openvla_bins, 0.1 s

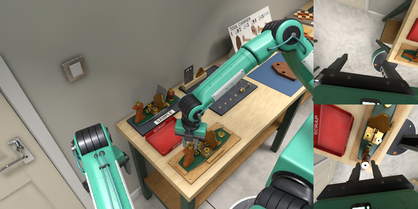R 133 160 912, 8 72 69, 95 14 -27, 33. L -134 238 690, 9 72 69, 72 -52 46, 110. Base. Camera 894, -9 -72 -69

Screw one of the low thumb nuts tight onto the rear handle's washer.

128 128 128 125 101 102 76 128 128 128 128 128 128 255 128 128 128
